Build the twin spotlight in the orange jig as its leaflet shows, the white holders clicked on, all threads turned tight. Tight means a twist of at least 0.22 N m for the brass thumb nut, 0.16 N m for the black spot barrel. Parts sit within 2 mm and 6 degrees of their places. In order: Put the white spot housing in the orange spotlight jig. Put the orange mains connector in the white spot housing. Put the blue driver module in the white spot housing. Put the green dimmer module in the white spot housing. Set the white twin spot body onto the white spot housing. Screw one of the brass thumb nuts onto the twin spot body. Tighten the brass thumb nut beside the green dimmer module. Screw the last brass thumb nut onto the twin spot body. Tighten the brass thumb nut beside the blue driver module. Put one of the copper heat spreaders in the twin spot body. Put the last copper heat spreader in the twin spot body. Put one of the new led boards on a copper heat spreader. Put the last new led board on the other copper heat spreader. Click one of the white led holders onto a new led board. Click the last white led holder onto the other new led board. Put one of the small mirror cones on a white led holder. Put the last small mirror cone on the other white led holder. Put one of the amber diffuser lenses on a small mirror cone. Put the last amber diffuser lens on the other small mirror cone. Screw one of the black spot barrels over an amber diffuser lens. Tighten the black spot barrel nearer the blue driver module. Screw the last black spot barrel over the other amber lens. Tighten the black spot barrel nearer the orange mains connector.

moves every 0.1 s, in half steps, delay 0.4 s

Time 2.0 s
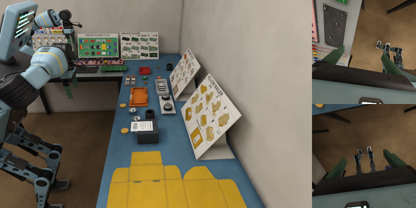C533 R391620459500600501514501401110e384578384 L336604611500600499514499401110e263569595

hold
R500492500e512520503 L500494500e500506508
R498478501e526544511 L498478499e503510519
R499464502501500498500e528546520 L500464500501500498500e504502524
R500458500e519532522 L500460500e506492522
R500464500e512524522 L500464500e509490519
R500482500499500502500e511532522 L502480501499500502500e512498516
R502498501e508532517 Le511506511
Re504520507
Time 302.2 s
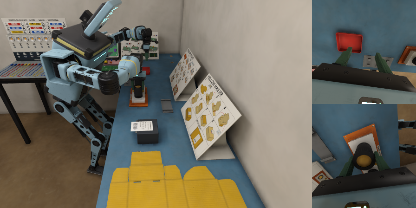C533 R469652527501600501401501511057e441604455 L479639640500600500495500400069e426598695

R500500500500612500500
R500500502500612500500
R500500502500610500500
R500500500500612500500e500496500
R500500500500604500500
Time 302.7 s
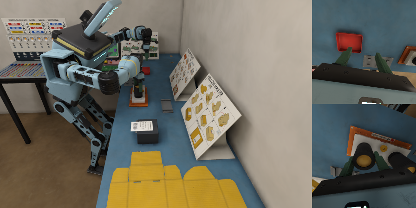C533 R469652527501600500456500590057e441604455 L479639640500600500495500400069e426598695

R500500500500566500500
R500500502502526500505
hold
hold
R500500502500502500500
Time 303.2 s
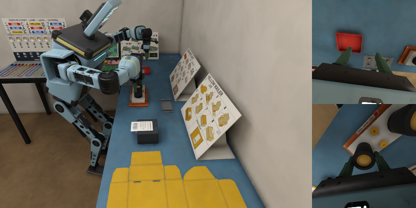C533 R469652526501600500548500588058e441604455 L479639640500600500495500400069e426598695

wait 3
R500500502500514500500
R500500502500522500500
R500500502500516500500
hold
hold
R500500502500512500500
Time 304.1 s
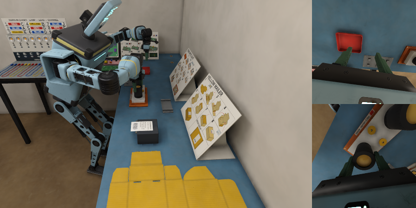C533 R469652526501600500555500583058e441604455 L479639640500600500495500400069e426598695

R500500502500522500500
R502500502500516500500
R502500500500506500505
R502500500500504500500
hold
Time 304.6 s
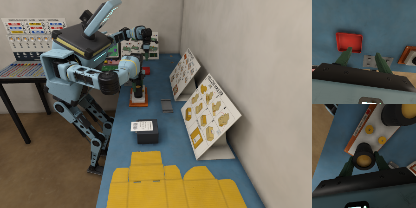C533 R469652527501600500563500577058e441604455 L479639640500600500495500400069e426598695

hold
hold
R502500500500504500512
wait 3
R498500500500500500500
hold
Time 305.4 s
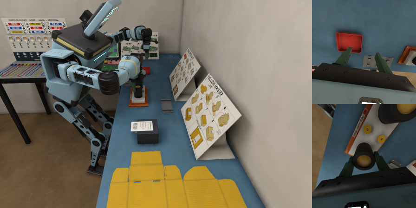C533 R469652527501600500568500573060e441605455 L479639640500600500495500400069e426598695

R500500500
hold
hold
R500478500
R500456498
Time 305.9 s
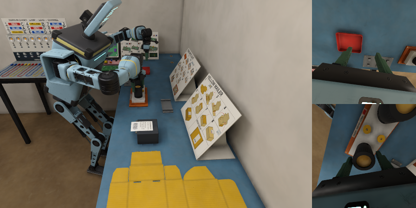C533 R469652527501600500569500572069e441605455 L479639640500600500495500400069e426598695

R498444490
R492444476
R482450446
R474460416
R468464400e438480420
R466464396
R466462394498500502500e420470422
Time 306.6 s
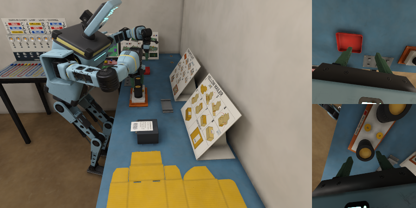C533 R469642524501600500569499572069e440599454 L479639640500600500495500400069e426598695

R466466398e418468432
R470468412
R476474428
R486486452
R494490476
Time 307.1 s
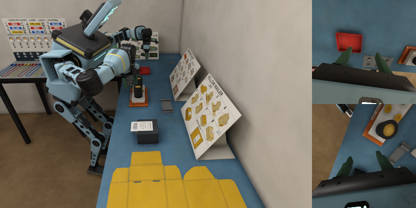C533 R460631498501600500569500573069e423593433 L479639640500600500495500400069e426598695

R498496490
hold
hold
hold
hold
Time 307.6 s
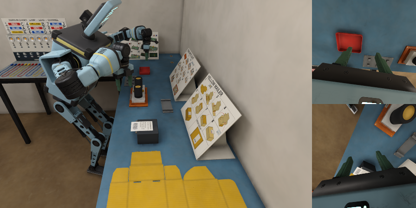C533 R455625482500600500569500573069e410591423 L479639640500600500495500400069e426598695

hold
hold
hold
hold
hold
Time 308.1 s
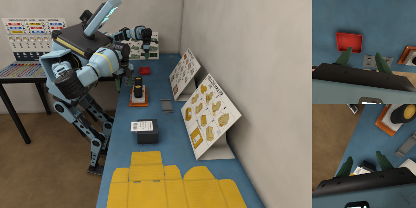C533 R455625481500600499569500573069e409591423 L479639640500600500495500400069e426598695

hold
hold
hold
hold
hold
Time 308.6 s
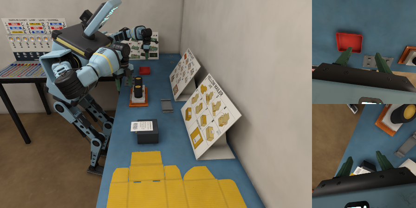C533 R455625481500600499569500573069e409591423 L479639640500600500495500400069e426598695

done
